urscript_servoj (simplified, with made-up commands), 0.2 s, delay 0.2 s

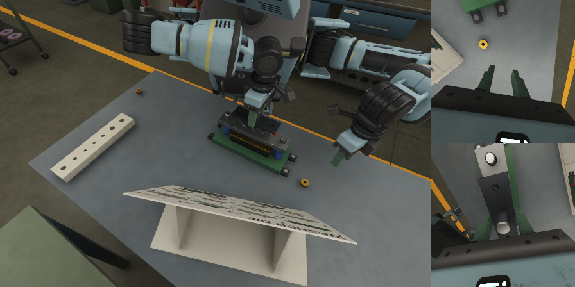R joints 146 4 -94 103 -64 82 26, 361 63 159, 0 0 -100, 94 -34 0, 48. L joints 136 64 -93 115 -79 97 -86, 447 319 131, 0 0 -100, -67 74 0, 37. Torso joints 376. Base. Camera 855 52 650, -59 -15 -79, -22 98 -2
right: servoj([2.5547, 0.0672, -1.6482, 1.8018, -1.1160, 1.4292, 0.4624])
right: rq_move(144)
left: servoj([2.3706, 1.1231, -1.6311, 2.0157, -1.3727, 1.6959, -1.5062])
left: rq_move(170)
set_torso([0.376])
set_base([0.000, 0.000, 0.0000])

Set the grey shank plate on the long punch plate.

right: servoj([2.5413, 0.0681, -1.6598, 1.8122, -1.1327, 1.4155, 0.4683])
right: rq_move(168)
left: servoj([2.3706, 1.1232, -1.6310, 2.0167, -1.3727, 1.6959, -1.5054])
set_base([0.000, 0.000, -0.0001])
